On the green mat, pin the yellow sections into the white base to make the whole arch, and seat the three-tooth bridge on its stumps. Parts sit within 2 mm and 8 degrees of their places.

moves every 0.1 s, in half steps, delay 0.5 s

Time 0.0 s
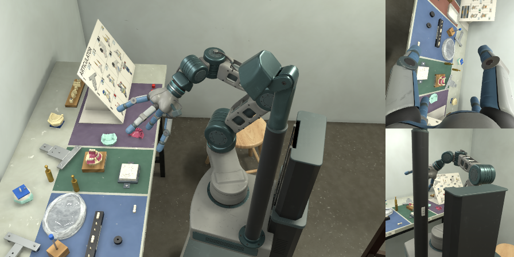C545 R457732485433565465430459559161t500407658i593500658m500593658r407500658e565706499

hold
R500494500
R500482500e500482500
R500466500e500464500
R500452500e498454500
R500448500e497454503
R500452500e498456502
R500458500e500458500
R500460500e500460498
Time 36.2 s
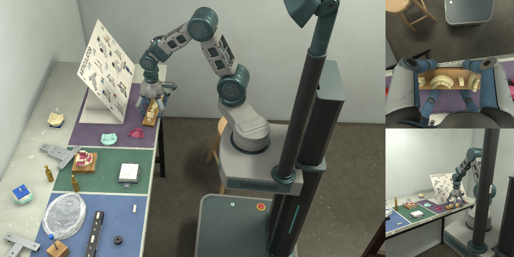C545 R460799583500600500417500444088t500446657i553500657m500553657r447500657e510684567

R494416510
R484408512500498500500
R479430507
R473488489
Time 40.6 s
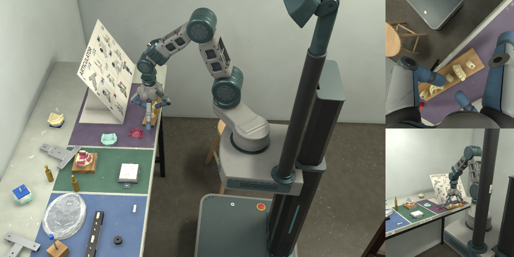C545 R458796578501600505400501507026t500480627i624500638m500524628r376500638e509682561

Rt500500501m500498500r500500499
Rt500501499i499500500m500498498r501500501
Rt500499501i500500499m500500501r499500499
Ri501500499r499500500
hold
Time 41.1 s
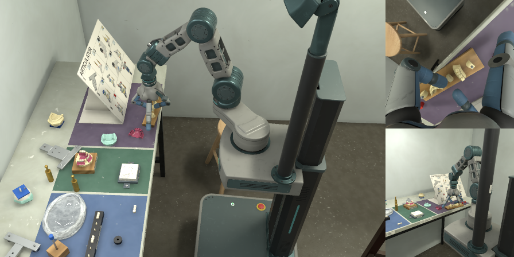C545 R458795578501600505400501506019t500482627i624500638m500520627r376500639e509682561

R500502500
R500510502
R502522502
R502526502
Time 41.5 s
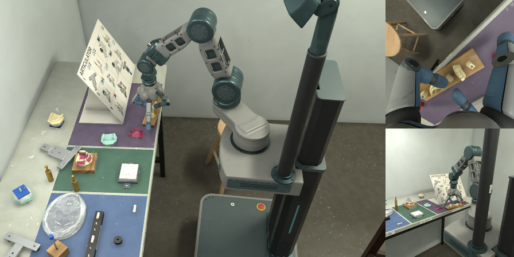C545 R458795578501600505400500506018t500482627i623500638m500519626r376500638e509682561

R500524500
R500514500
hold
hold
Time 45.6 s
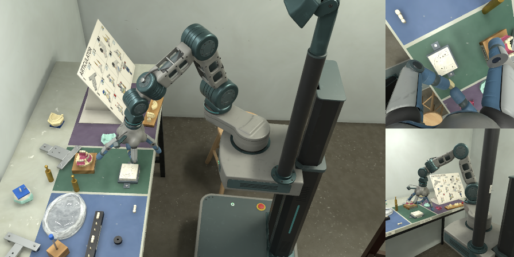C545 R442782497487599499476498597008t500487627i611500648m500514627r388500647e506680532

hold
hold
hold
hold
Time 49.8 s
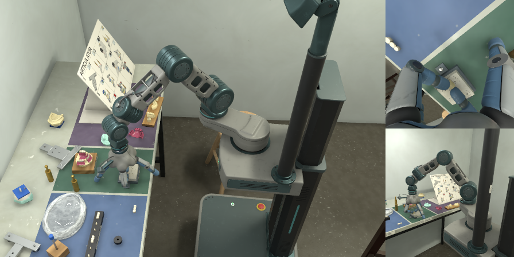C545 R439798486505600500492501600009t500487626i611500648m500515627r389500648e486691517

R500490500t500499501i507500494r493500494
R500474500
R503458512499494506500i503500497r498500498
R509446533498482517500
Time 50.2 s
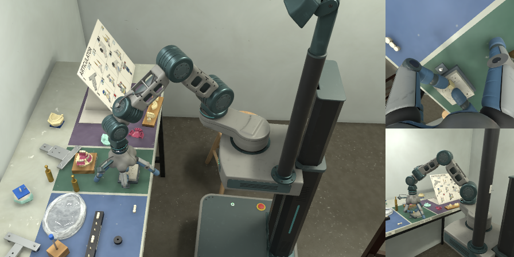C545 R439798486505600500492501600017t500483626i614500646m500518627r386500646e486691517

R516452562498464529500r499500499
R521470586502448538500
R524484601508440539500
R526488611515436533500
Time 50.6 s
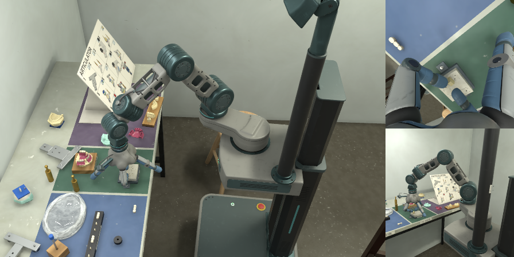C545 R439795486505600500491501600018t500482627i623500639m500518627r377500639e487690518

R525488613522434524500
R522490610527436513500
R521494608529438502500
R521500606527440494500
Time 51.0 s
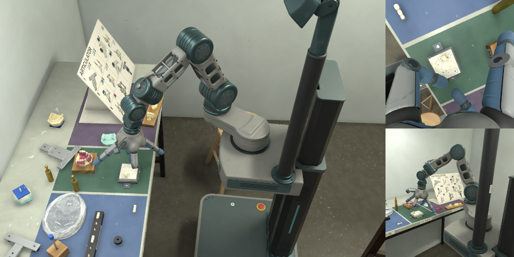C545 R442787501482598498463495593018t500482627i624500638m500518627r376500638e502682530

R519502606526440486500
R517502607524438476500
R517504605518438470500
R515508599513442464500
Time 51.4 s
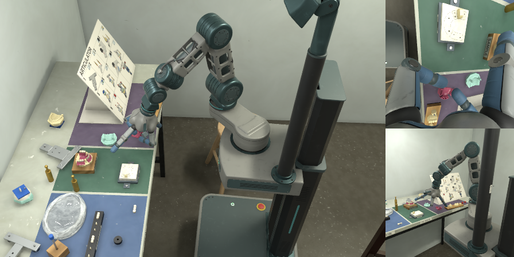C545 R448784524468595501427474563018t500482627i624500638m500518627r376500638e519677544

R513520581507452468500e458520525
R508536558505466474500
R505544534502480483500
R501544512
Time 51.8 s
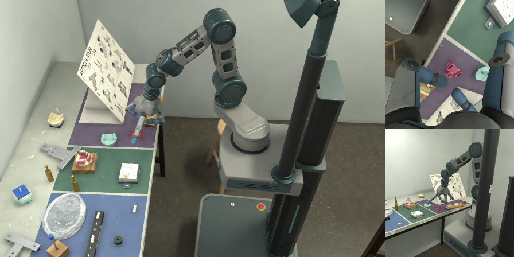C545 R452785547478597505404478519018t500482627i624500638m500518627r376500638e523677552

R500532502
R502514500500500500500
hold
hold
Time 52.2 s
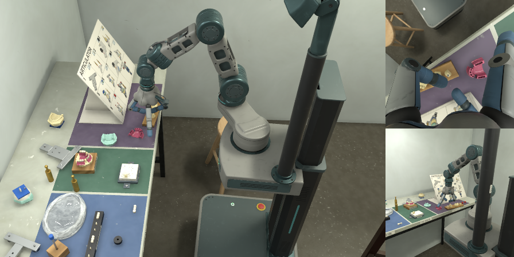C545 R456791563499600505401500486018t500482627i624500638m500518627r376500638e513682558

hold
R500512500
R498524500
R498526500
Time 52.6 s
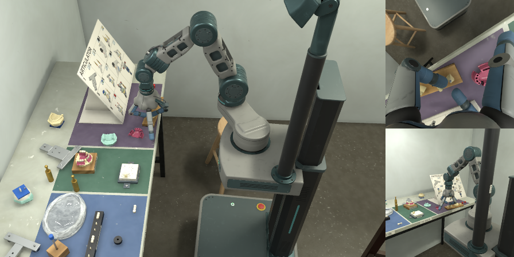C545 R456796564500600505401501485018t500482627i624500638m500518627r376500638e510683558

R500520500
R502512500
hold
hold
R500500500
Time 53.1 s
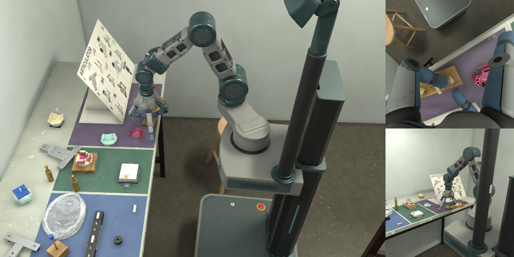C545 R456798564500600505401501485018t500482627i624500638m500518627r376500638e509684558

Rt500505500m500495500
hold
Rt500505500m500495500
Rt500505500m500495500
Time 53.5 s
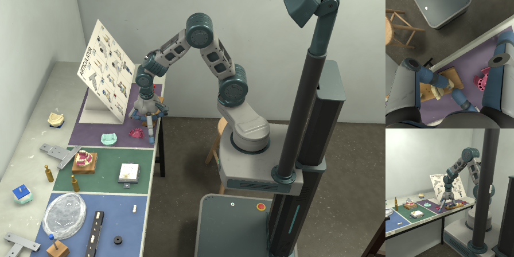C545 R456801564500600505401500485018t500482627i624500638m500518627r376500638e507685558

Rt500500499m500499500
Rt500501498i498500501m500498498r502500501
Ri496500503m500498497r504500503
Rt500502499i494500505m500497498r506500505
Ri495500504r505500504
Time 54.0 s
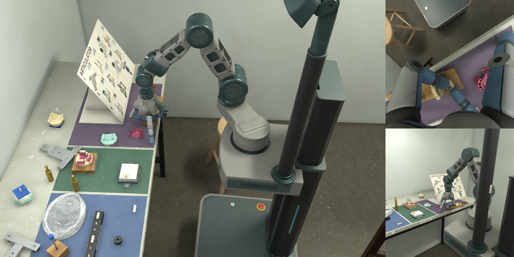C545 R456801564500600505401500485008t500487628i624500638m500514628r376500638e507685558

Ri495500504r505500504
Ri495500504r505500504
R500498500
R500484500i495500504r504500503
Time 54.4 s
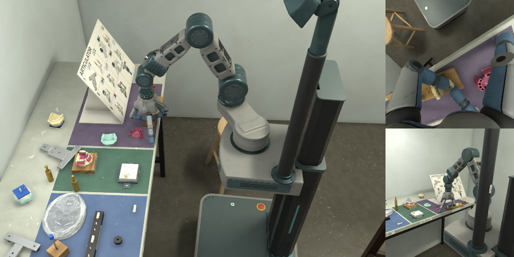C545 R456801564500600505401500485008t500487627i621500640m500514628r379500640e507685558

R497464497500500502500
R492444481502506510500
R486434464501512516500
R478434435497524525500
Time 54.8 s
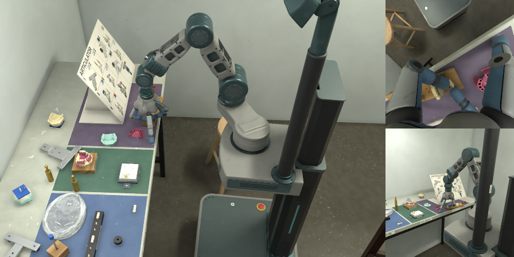C545 R456801564500600505401500485008t500487628i617500644m500514628r385500645e507685558

R473442414493536532500
R476460397489548533500
R480478388484556528500
R486496386478560519500
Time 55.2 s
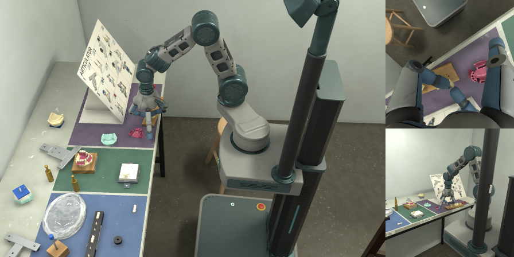C545 R454792561495600506401496488008t500487628i612500648m500514628r388500647e512682557

R490506388474560512500
R490508388472560502500
R488504388472562494500
R483500385477562480500e441516445
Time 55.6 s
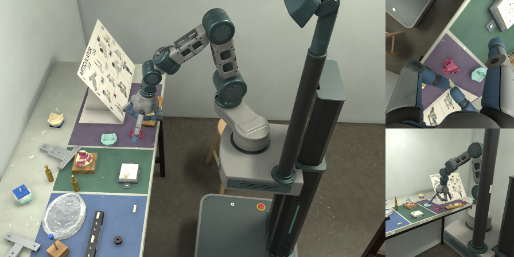C545 R448781539473596505407472524008t500487628i612500648m500514628r388500647e523677550

R483498385483562471500e426524434
R484502397492558465500
R485510411498550464500
R490526435501538469500
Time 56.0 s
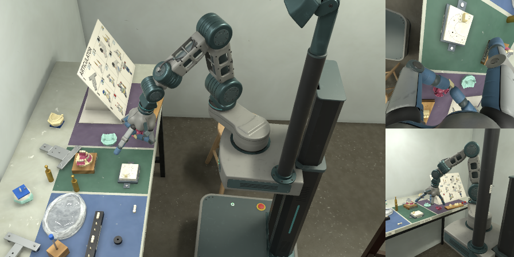C545 R445782515471596500429478567008t500487628i612500648m500514628r388500647e516677541

R493540459502526479500
R498544480500512490500
R499538494
R500522500500500500500
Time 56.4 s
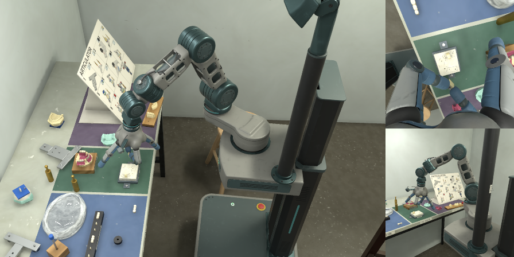C545 R442782495491600501457496590008t500487628i612500648m500514628r388500647e504681530

hold
hold
hold
R502508500
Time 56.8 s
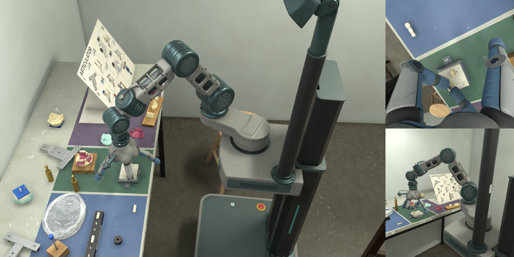C545 R441790487505600502471500596008t500487628i612500648m500514628r388500647e490688520

R502514500
R500514500
R500512500
hold
hold
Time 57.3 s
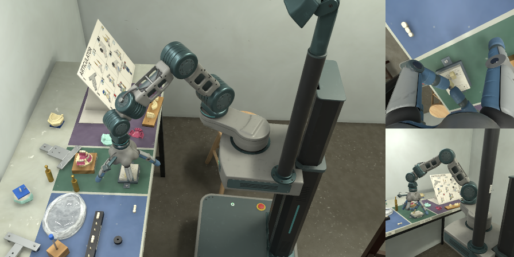C545 R441792487505600502471499596008t500487628i612500648m500514628r388500647e489689519

hold
hold
hold
R500502500
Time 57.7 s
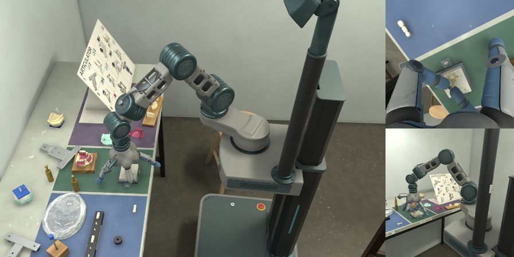C545 R442795487505600502471499596008t500487628i612500648m500514628r388500647e488690518

R500504500i499500500m500497496
hold
hold
hold
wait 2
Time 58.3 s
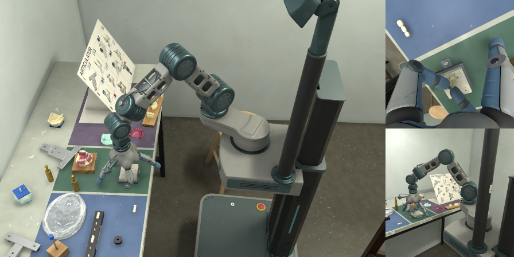C545 R442796487505600502471499596008t500487628i612500648m500514628r388500647e488690518

R500502502
R500504502
R500506500
R500506500
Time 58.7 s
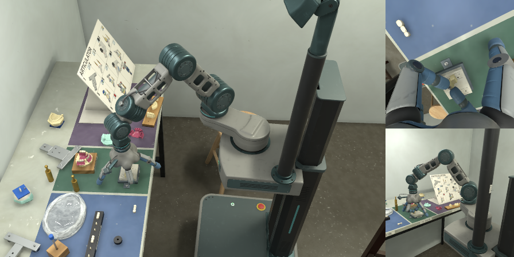C545 R442796487505600502471499596008t500487628i611500648m500514627r388500647e488690518

R500500500m500497499
hold
hold
hold
hold
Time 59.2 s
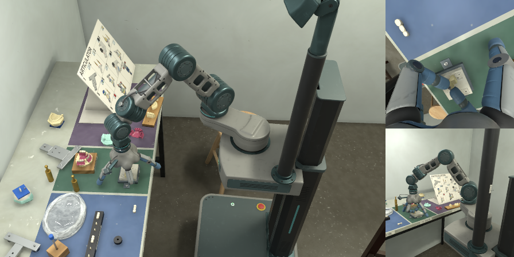C545 R442797487505600502471500596008t500487628i611500648m500514627r388500647e488690518

hold
R500496500
R500492500
hold
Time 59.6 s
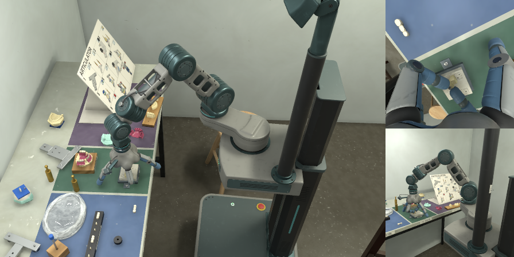C545 R442797487505600502471499596008t500487628i611500648m500514628r388500647e488690518

hold
hold
R498498500
hold
R500500500
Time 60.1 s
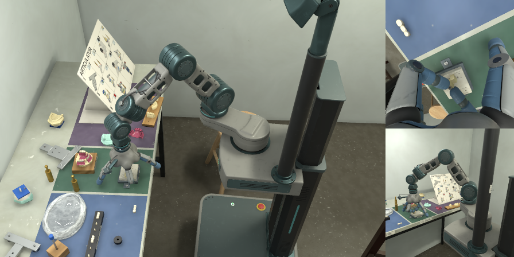C545 R442796487505600502471500596008t500487628i611500648m500514628r388500647e488690518

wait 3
R500502500
hold
R500502500
hold
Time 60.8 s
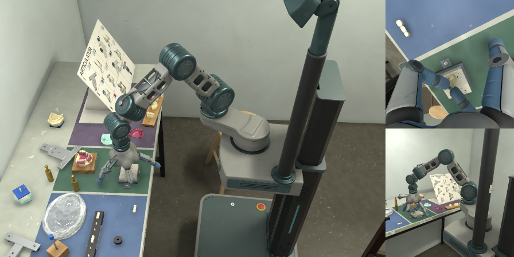C545 R441795487505600502471499596008t500487628i611500648m500514628r388500647e488690518

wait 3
R500502500
R500504500
R500506500
R500506500
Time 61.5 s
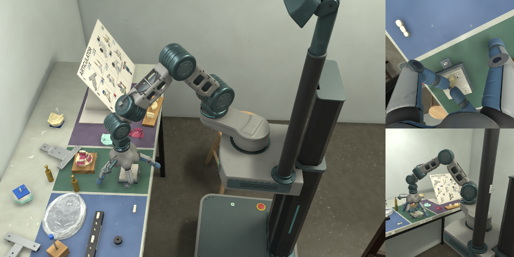C545 R441796487505600502471499596008t500487628i611500648m500514628r388500647e488690518

R500506500
R500506500
R500506500
R500506500
R500506500
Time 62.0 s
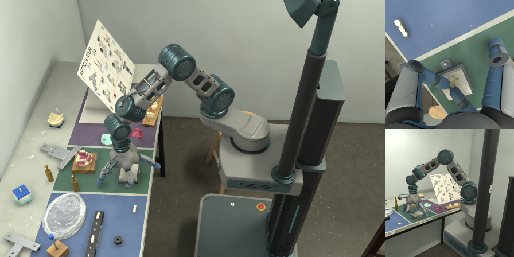C545 R441797487505600502471499596008t500487628i611500648m500514628r388500647e488690518

hold
R500500500
hold
hold
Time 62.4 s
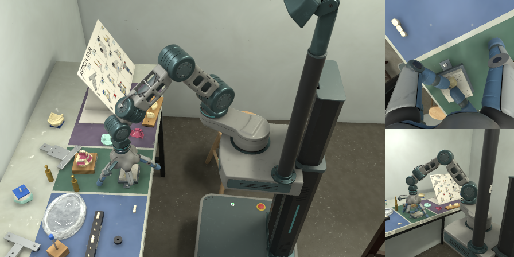C545 R441798487505600502471499596008t500487628i611500648m500514628r388500647e487691517

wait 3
Rt500501499m500498498
Rt500501500m500499500
Rt500498500m500502500
Rt500496500m500504500
Rt500495500m500505500
Ri503500498r497500498
Ri508500495r493500495
Ri510500493r491500493
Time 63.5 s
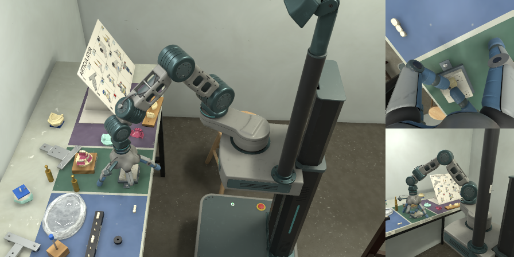C545 R441798487505600502471500596009t500487628i611500648m500514628r388500647e487691517

R500494500i508500493r492500494
R500480500i505500495r495500495
R501464506499498504500
R506450525499494515500i502500498r498500498
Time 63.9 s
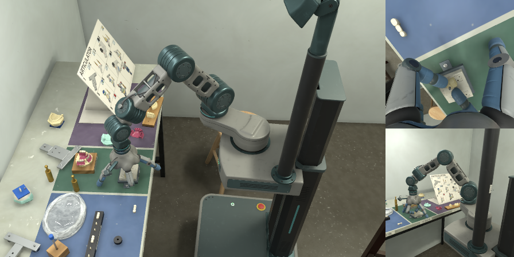C545 R441799487505600502471499596018t500482628i612500647m500518628r386500647e487691517

R513448552498490527500
R520464584497484542500
R524482603498480549500
R524490609503480544500
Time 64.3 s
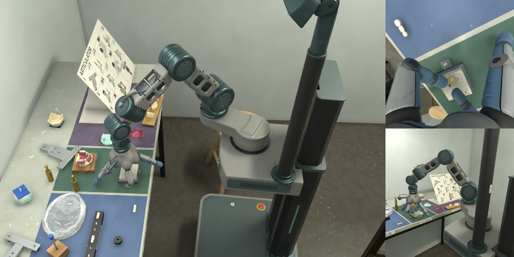C545 R441795487504600502471499596018t500482628i623500639m500519628r377500639e489689519

R522494604508482535500
R518496594512484526500
R517496588516486517500
R516496584516488509500e541500538
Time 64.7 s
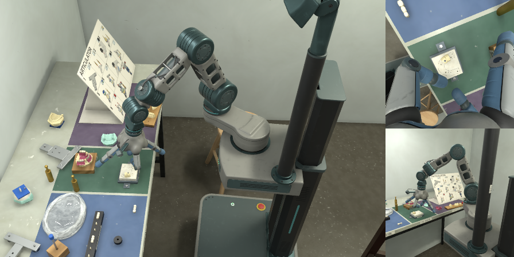C545 R445787503476597499462491592018t500482628i624500639m500519628r376500638e509680534

R515498581515488505500e538502535
R516498583516488501500e533504530
R513500581516488497500e526502527
R514502583514490491500e520502524
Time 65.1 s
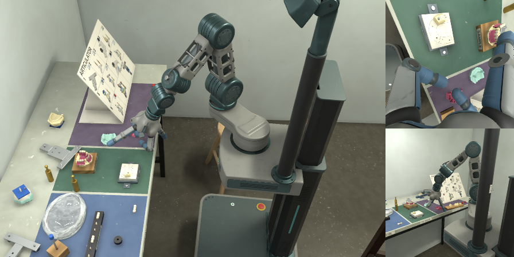C545 R449785524456590502454475585018t500482628i624500639m500519628r376500638e523677546

R514502585514488487500
R514502585511488483500
R513502587507486478500
R514500595502484471500
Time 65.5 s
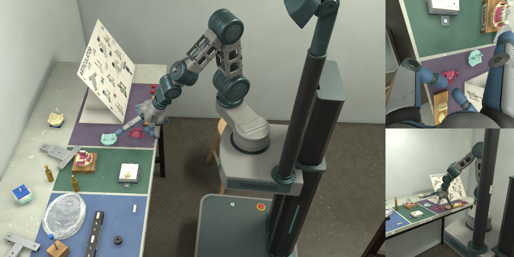C545 R452785539455589508447466578018t500482628i624500639m500519628r376500638e529677551

R514500601496484464500
R513504599492482461500
R511512590490484461500
R508528566491488469500
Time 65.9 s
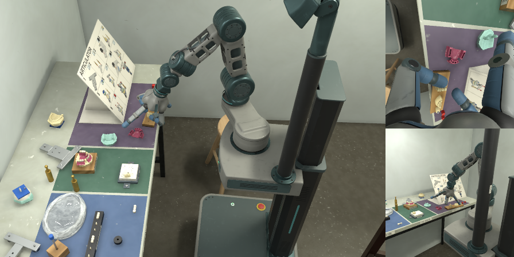C545 R456785560465593512435467568018t500482628i624500639m500519628r376500638e532677557

R505542540494492481500
R502542518498496490500
R501532506e480516511
R500518500e495510505
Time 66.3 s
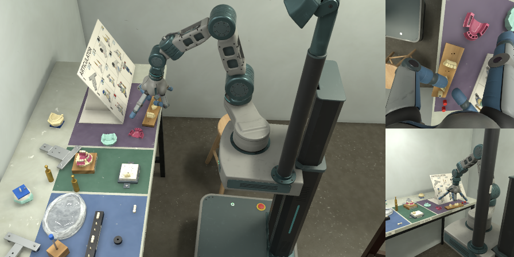C545 R459786578487599504422487561018t500482628i624500639m500519628r376500638e527679563

hold
hold
hold
hold
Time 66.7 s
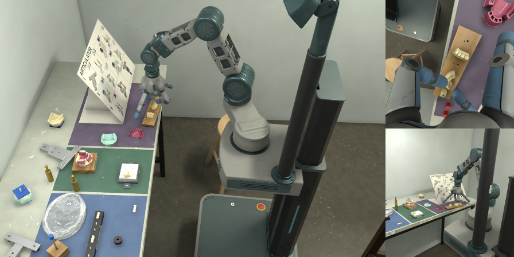C545 R461795586501600500418501557018t500482628i624500639m500519628r376500638e515685570

R500512498
R500524498
R500526498
R500520500
R500512500
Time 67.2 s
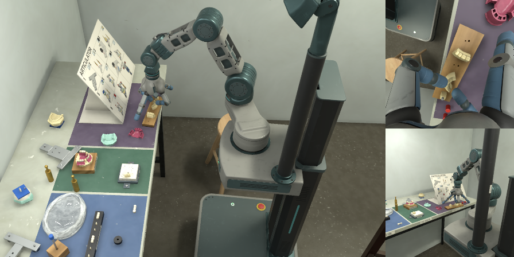C545 R461796586500600500418500557018t500482628i624500639m500519628r376500638e515686570

hold
hold
hold
Rt500505500m500495500
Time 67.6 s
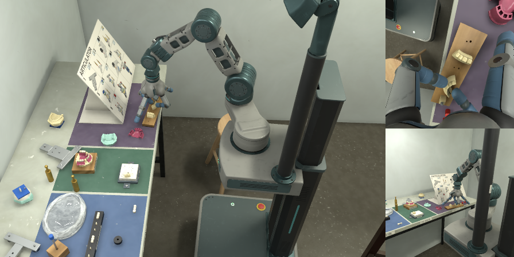C545 R461800585500600500418500557018t500482628i624500639m500519628r376500638e513688570

hold
Rt500505500m500495500
Rt500505499m500494499
Rt500501499m500499499
Rt500501498i498500501m500497497r502500502
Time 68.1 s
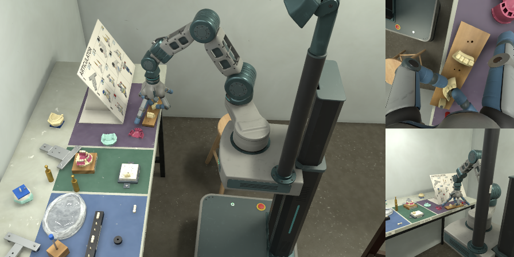C545 R461801585500600500418500557016t500483628i624500639m500518628r376500638e512688570

Ri496500503r504500503
Ri494500505r505500504
Ri495500504r505500504
Ri495500504r507500505
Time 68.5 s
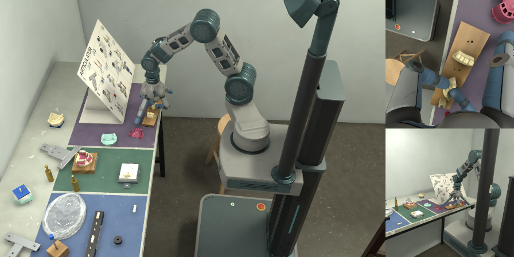C545 R461801585500600500418500557009t500487629i624500639m500515629r376500638e512688570

Ri494500504
R500490500i495500504r505500504
R500476500
R500456490504500507500
